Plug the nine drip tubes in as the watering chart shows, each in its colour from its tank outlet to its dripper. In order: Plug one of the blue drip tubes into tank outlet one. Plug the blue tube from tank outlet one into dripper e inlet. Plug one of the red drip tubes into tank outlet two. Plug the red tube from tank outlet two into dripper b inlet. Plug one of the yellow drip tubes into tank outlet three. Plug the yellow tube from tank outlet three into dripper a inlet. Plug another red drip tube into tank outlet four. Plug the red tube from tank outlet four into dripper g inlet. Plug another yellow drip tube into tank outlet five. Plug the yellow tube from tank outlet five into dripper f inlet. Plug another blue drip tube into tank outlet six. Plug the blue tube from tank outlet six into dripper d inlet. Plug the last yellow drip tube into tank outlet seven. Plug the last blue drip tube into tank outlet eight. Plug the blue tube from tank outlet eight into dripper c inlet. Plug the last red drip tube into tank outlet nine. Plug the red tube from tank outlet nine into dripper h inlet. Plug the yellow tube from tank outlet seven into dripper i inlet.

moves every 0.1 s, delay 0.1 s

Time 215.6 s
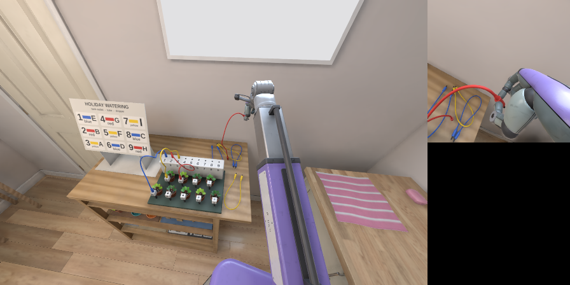C542 R540603413480598502521502598000t517537604i519559604m507532570r492529564l483531556e548565360 E518543

R503471493502501521500t501509495i501491495
R503474493502501519500t501510494i502490494
R503478494502501516500t501509495i502491495
R502486496501501511500t501511493i502489493
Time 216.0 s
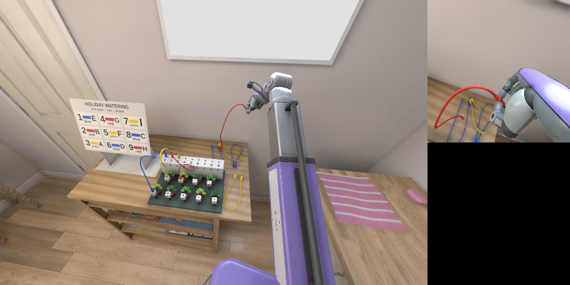C542 R540593411456590505521505598000t517537603i519559604m507532570r492529564l483531556e558559358 E518543

R502493497t501509495i501491495
hold
hold
Ri502491495
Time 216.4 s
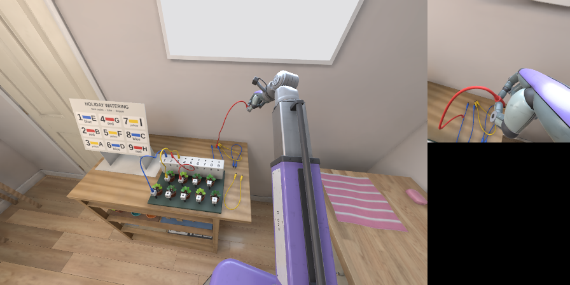C542 R540591410452588505522506597000t517537603i519559604m507532569r492529564l483531556e559559357 E518543

hold
hold
hold
R501500499
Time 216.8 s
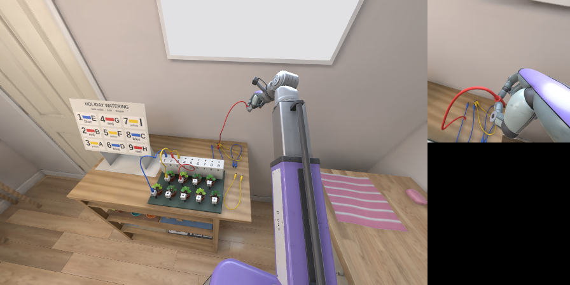C542 R540591410452588505522506597000t517537603i519559604m507532570r492529564l483531556e559559357 E518543

hold
hold
hold
hold
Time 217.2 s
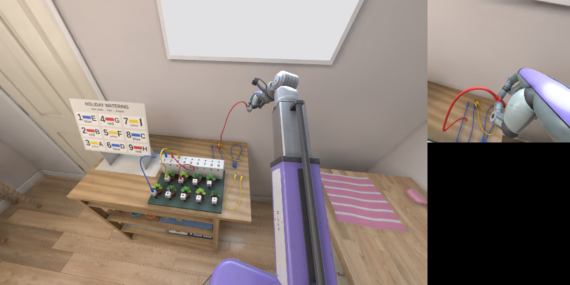C542 R540592410452588505522506597000t517537603i519559604m507532570r492529564l483531556e559559357 E518543

hold
hold
hold
hold
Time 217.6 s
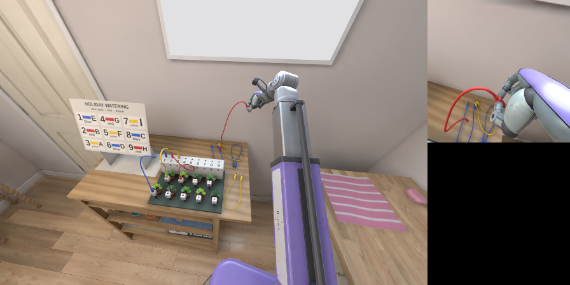C542 R540592410452588505522506597000t517537603i519559604m507532570r492529564l483531556e559559357 E518543

hold
hold
hold
hold
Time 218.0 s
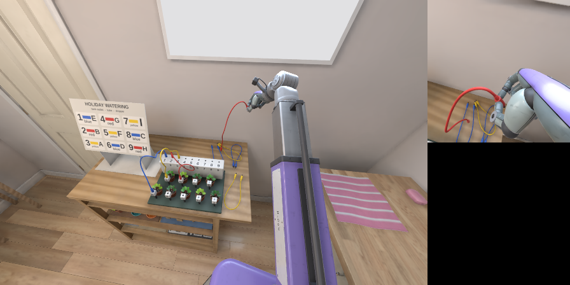C542 R540592410452588505522506597000t517537603i519559604m507532570r492529564l483531556e559559357 E518543

hold
hold
hold
hold
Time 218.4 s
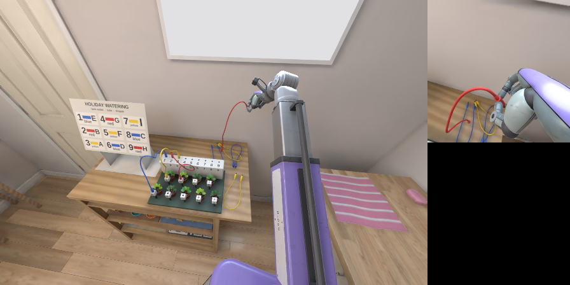C542 R540592410452588505522506597000t517537603i519559604m507532570r492529564l483531556e559559357 E518543

hold
hold
hold
hold
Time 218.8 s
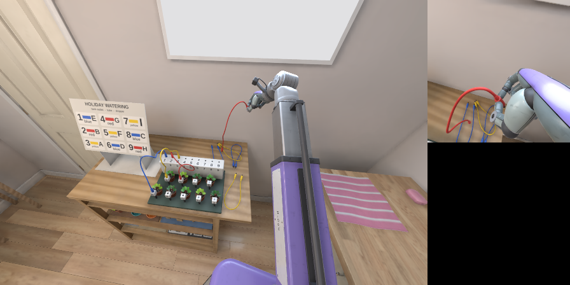C542 R540592410452588505522506597000t517537603i519559604m507532570r492529564l483531556e559559357 E518543

hold
hold
hold
hold
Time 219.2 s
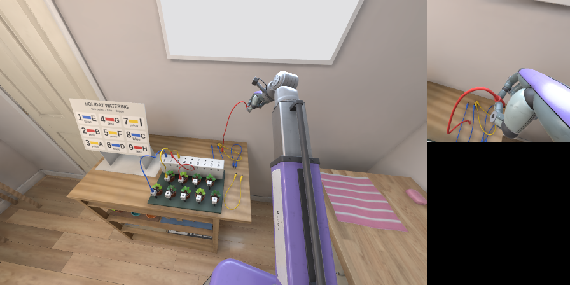C542 R540592410452588505522506597000t517537603i519559604m507532570r492529564l483531556e559559357 E518543

hold
hold
hold
hold
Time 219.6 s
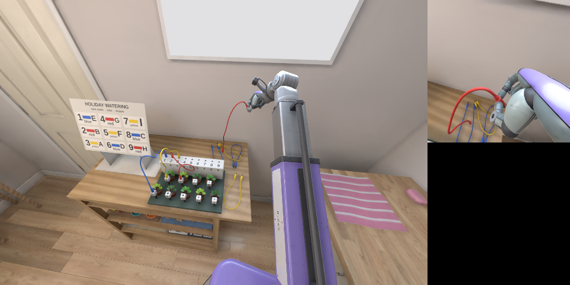C542 R540592410452588505522506597000t517537603i519559604m507532570r492529564l483531556e559559357 E518543

hold
hold
hold
R500487495502498503500
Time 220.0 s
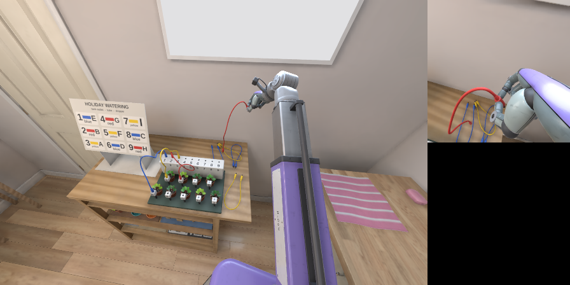C542 R540592410452588505522506597000t517537603i519559604m507532570r492529564l483531556e559559357 E518543

R499475491504496507500
R499467489506494508500
R499469489505494508500t502510494i501490494
R500477492504496506500t502509495i501491494
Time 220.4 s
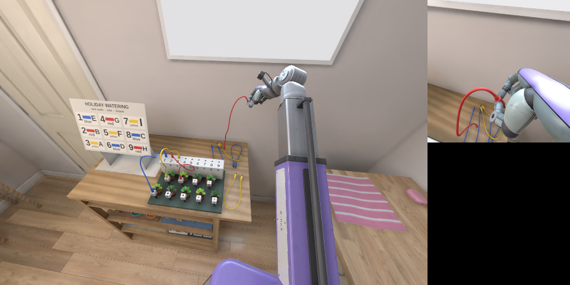C542 R539582408446584507516502599000t517537603i519559604m507532570r492529564l483531556e562555355 E518543

R500485495502497505500t502511493i502489493
R500485495502497504500t502513492i503487492
R499480494503497505500t502515490i503486490
R499478492504496506500t503517489i504484489
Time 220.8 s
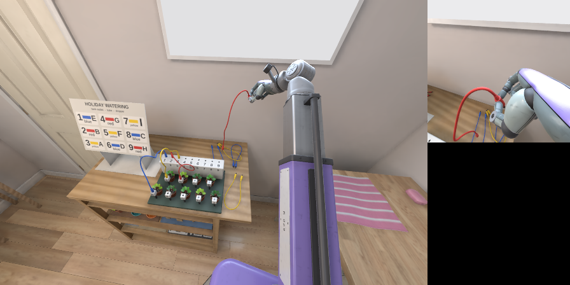C542 R538575406440580507511499599000t517537603i519559604m507532569r492529564l483531556e565551353 E518543

R499481493504496505500t502513492i502488492l501500500
R500488495502498503500t502509495i502492495
Ri500492495
R501498499500500501500
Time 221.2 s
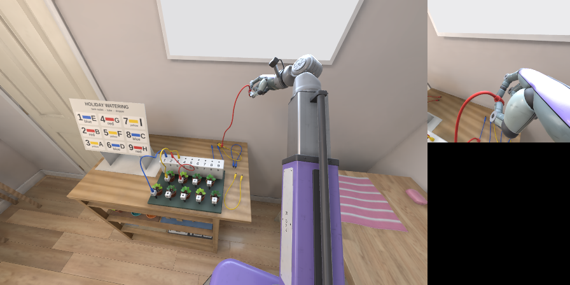C542 R538569404436576508508496600000t517537603i522559604m507532569r492529564l483531556e567548351 E518543

R501499499
hold
hold
hold
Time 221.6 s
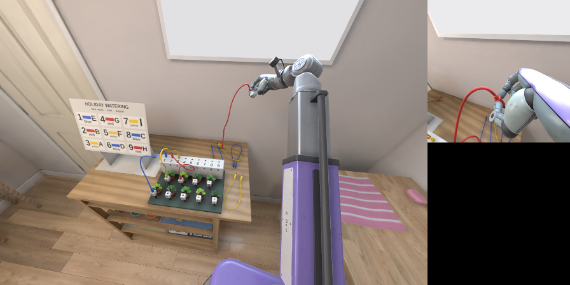C542 R538569404435576508508496600000t518537604i519559604m507532569r492529564l483531556e567548351 E518543

hold
hold
B495500500
B483500500
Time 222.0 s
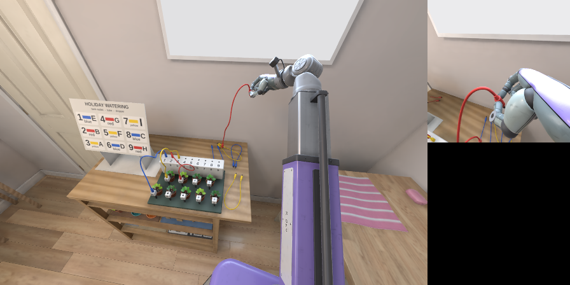C542 R538569404435576508508496600000t518537603i519559604m507532569r492529564l483531556e567548351 E518543

B469500500
B456500499
B447501499
B442501499
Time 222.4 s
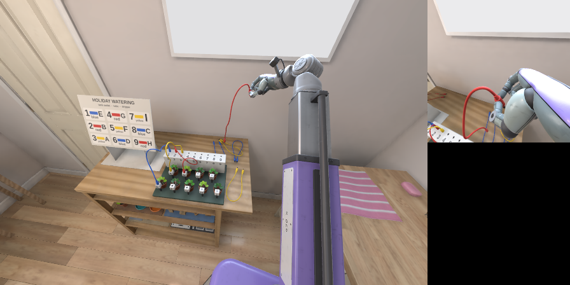C542 R537569403435576508508496600000t518537603i519559604m507532569r492529564l483531556e568548353 E518543

B439501499
B440500500
B444500500
B453500499
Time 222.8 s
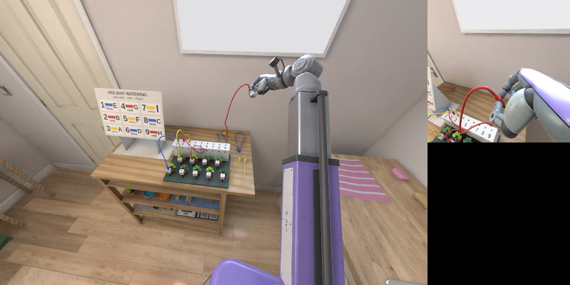C542 R538569404435576508508496600000t518537603i519559604m507532569r492529564l483531556e568548352 E518543

B464500499
B476500500
hold
hold
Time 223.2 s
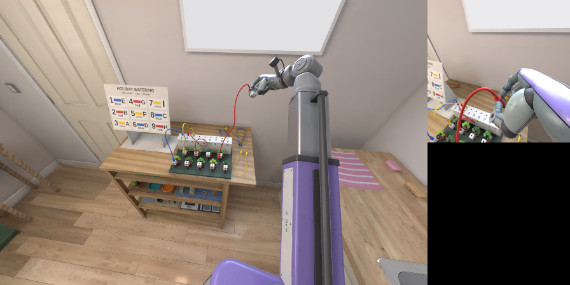C542 R538569404435576509508495600000t518537603i519559604m507532569r492529564l483531556e568548352 E518543

hold
hold
hold
hold
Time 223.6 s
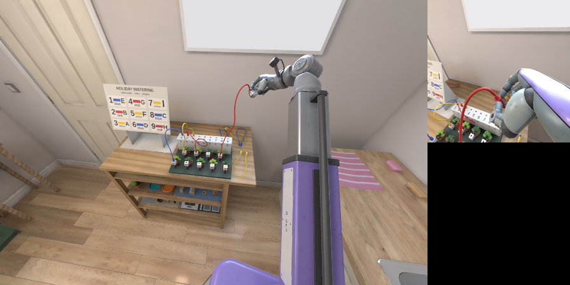C542 R538569404435576508508496600000t518537603i519559604m507532569r492529564l483531556e567548351 E518543

hold
hold
hold
hold
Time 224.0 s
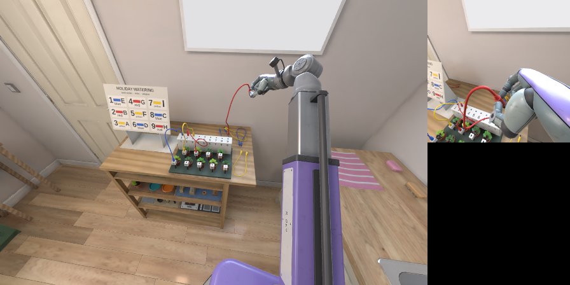C542 R538569404435576508508496600000t518537603i519559604m507532569r492529564l483531556e567548351 E518543

hold
R491499490501498500500t500509495l500500501
R482499482502497500500
R476500477502496500500
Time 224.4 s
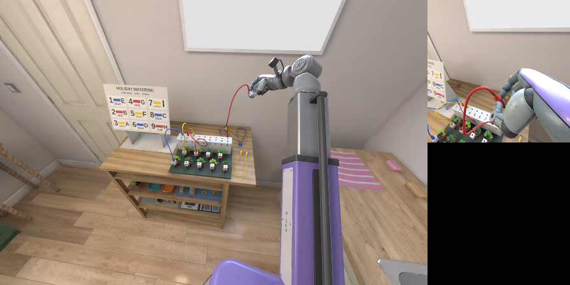C542 R535569402435576508506495600000t517537603i519559604m507532569r492529564l483531556e567548350 E518543

R476503477501496500500
R476509477500495500500
R475515477499494500500
R473522476498494500500
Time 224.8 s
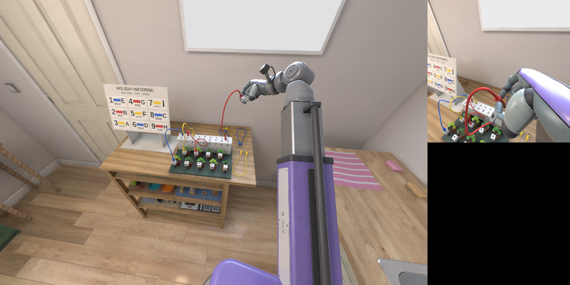C542 R524573392435576504499494600000t517537603i519559604m507532569r492529564l483531556e558552342 E518543

R471527474497493500500
R471531473496493500500
R472534474495493500500t501511493i502489493
R474539477494493500500t502513492i503487492
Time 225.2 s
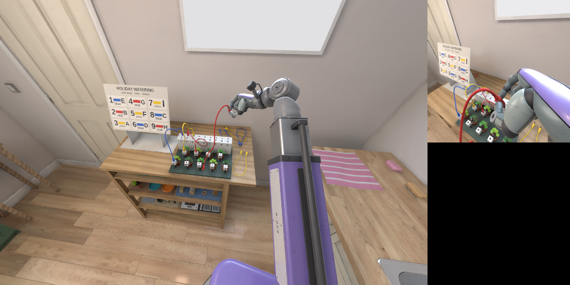C542 R512585382435576494490499600000t517537603i519559603m507532569r492529564l483531556e550562336 E518543

R476544480493493500500t502515490i503486490
R478549485493494500500t503517489i504484489
R480551490494496500500t503519487i504483487
R481551497495497500500t503520486i504482486
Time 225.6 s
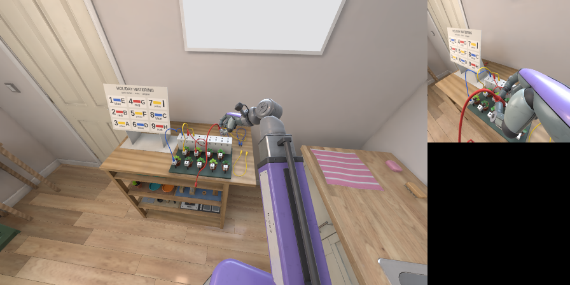C542 R503604376436575483483508598000t517537603i519559603m507532569r492529564l483531556e544577334 E518543

R483549503496497500500
R487539514496498500500
R490529523497498500500
R492523531498499500500
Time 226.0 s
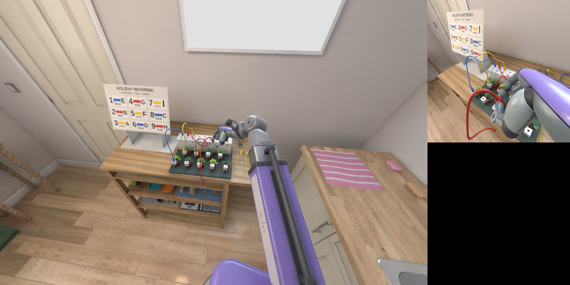C542 R497621380436573476479513597000t516538603i519559603m507532569r492529564l483531556e539590341 E518543

R492522534499499500500
R491523538499499500500
R489523542499499501500
R489520546500499502500
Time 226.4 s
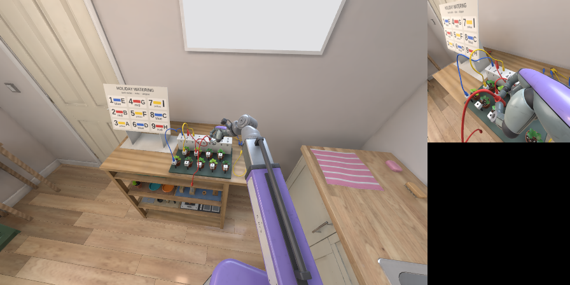C542 R493629393437573473477515596000t516538603i519559603m507532569r492529564l483531556e537595353 E518543

R490517549500499503500
R493516548500499503500
R494517547500499502500
R494520543500499502500
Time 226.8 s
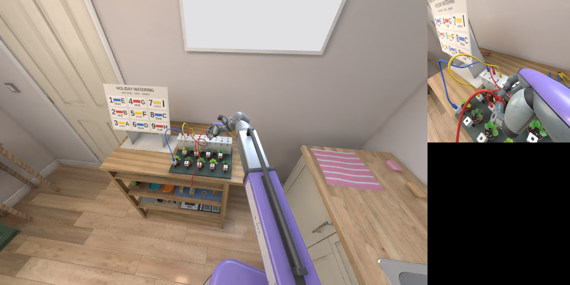C542 R489637412435570471474515595000t516538603i519559603m507532569r492529564l483531556e534602373 E518543

R493523540500499502500
R492526538500499502500
R492527535500499502500
R494522527
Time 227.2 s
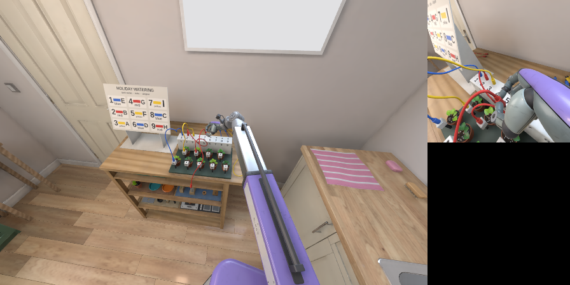C542 R485648430434568469471515595000t516538603i519559603m507532569r492529564l483531556e532613395 E518543

R496516519
R498512514
R498511512t504516489i503485490
R499510510t503511493i502489494r500500498l501500499
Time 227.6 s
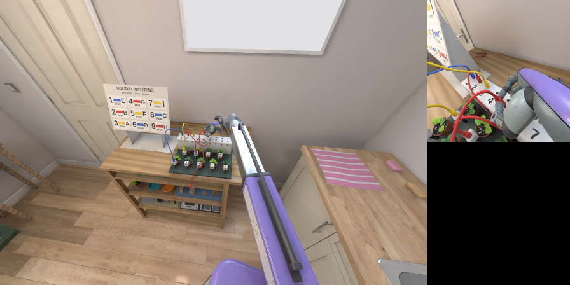C542 R484654437433568469471515595000t516538603i519559603m507532569r492529564l483531556e531619402 E518543

R499508509t503508495i501492496
R500505505r500500499l501500500
Rl501500501
hold
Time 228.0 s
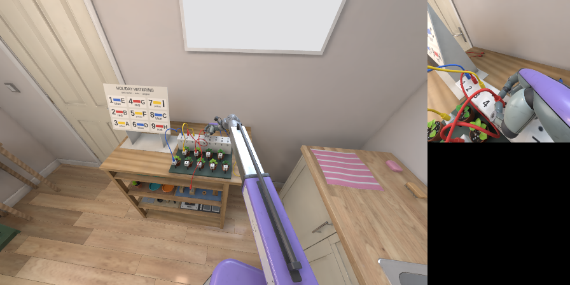C542 R483657440433568469471515595000t517537603i519559604m507532569r492528563l483531555e530621404 E518543

hold
hold
R500498499500500501500
R500497499
hold
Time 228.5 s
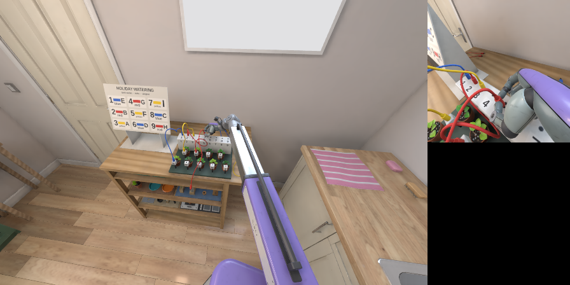C542 R483657440433567469471515595000t517537603i519559604m507532569r493528563l483531555e530621404 E518543

hold
hold
R486500504501500500500
R472502509502500500500
R468504510
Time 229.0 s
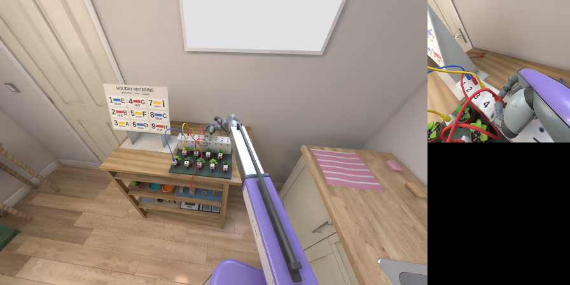C542 R480657442433567470471514595000t517537603i519559604m507532569r493528563l483531555e526622406 E518543

R476505507
R487504503
R495503500
R500503499
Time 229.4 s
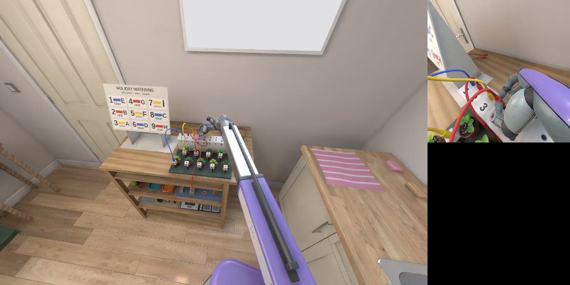C542 R472659444433568470471514595000t517537603i519559604m507532569r493528563l483531555e520624408 E518543

R501502498
R501502499
R501501499
R503501499
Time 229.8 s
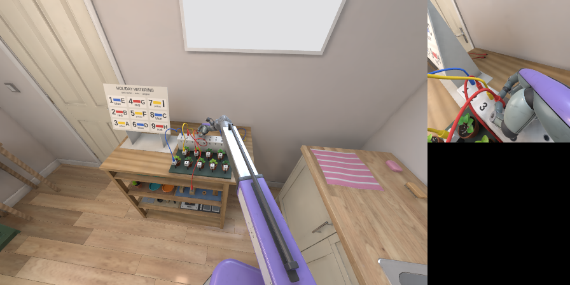C542 R471661444433568470471513595000t518537603i519559604m507532569r493528563l483531555e520625408 E518543

R505500500t501511494i502489493l500500502
R506500500t501513492i503487491
R505500500t501515491i503486490
R504501500t502517489i504484489
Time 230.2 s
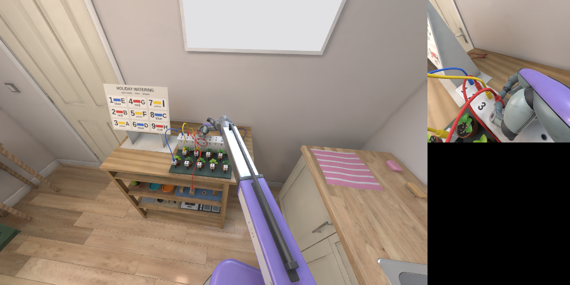C542 R473661445433568470471513595000t518537603i519559603m507532569r492528563l483531556e521625409 E518543

Rt502519487i504483487
Rt503520486i504482486
Rt502520486
hold
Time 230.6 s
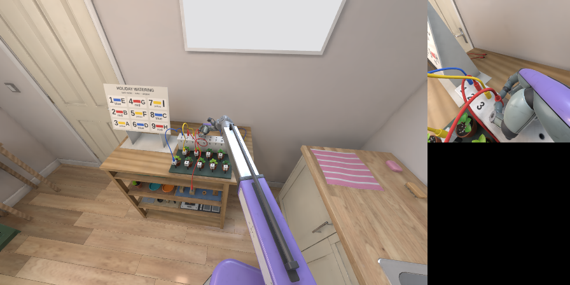C542 R473661445433568470471513595000t518537603i519558603m507532569r492528563l483531556e522625409 E518543

hold
R501502499
R501503499
R501504499
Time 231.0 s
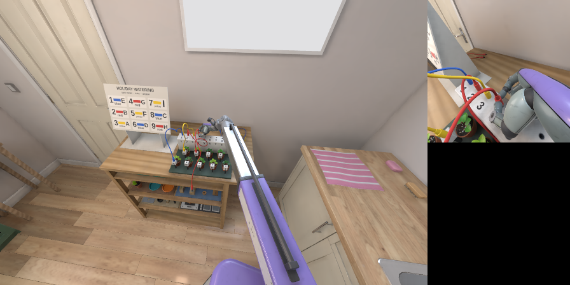C542 R473661445433568470471513595000t518537603i519558603m507532569r492528563l483531556e522625409 E518543

R501504499
hold
hold
hold
hold
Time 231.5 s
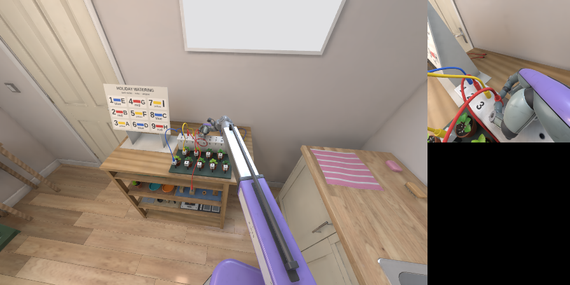C542 R473661445433568470471513595000t518537604i519558603m507532569r492528563l483531556e521626409 E518543

hold
R501505499
R501508499t503524481i505479483
R501509499t503525480
R501510498
R501511498i505479483
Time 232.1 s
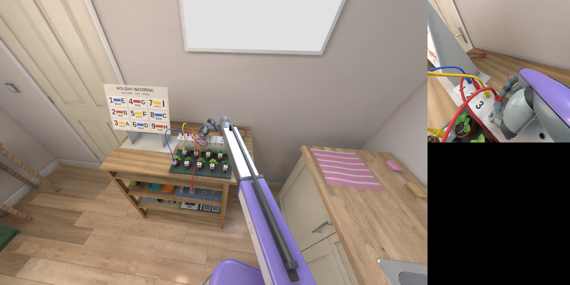C542 R473662445432568471471513595000t519537604i519558602m507532569r492528563l483531556e521627409 E518543

R501513498i505478482
hold
Rt500520487i504483488
R499503497t499507496i501494497r499500500l501500500
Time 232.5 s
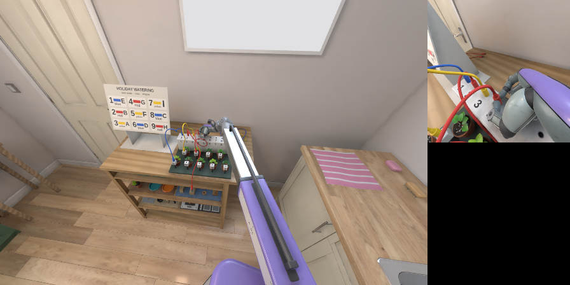C542 R473664446432568471472512595000t522537604i520557601m507532569r492528563l483531556e522628410 E518543

R498497497t499500500i500501501r499500500l499500500
R498496497t499499500r500500499
R498495497i500502501r501500500
R499491498t500498500l501500500
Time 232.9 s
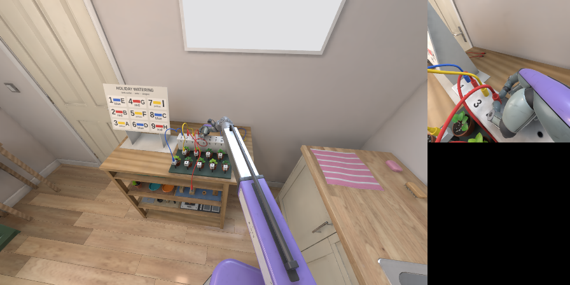C542 R473663445433568470471513595000t521536604i519559602m507532569r492528563l482531556e521627409 E518543

R499487498t500496499i500503500
R500484498i499503500
R500484498t500497499r499500500
R501489499t499499500m500501506r499500503l500500505
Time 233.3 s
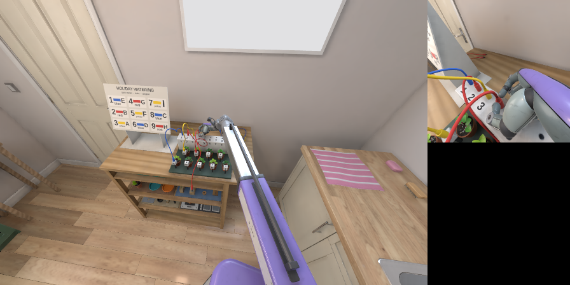C542 R473660445433568470471513595000t521532604i519562603m507532569r493528564l483531556e521624409 E518543

Rt498500500i500500501m500499508r499501509
Ri500500502m500502508l500501509
Rt498501500m500501508l500501505
Ri500501501m499504509r499502506l500502507
